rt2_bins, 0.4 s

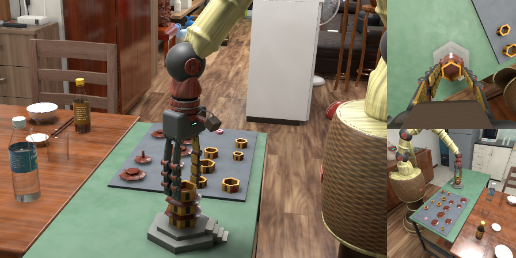R 531 338 132, 0 0 -100, -49 -87 0, 61. Base. Camera 337 1301 649, 17 -92 -37, -98 -19 2

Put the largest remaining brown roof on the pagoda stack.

0 130 115 142 128 128 128 136 128 128 128
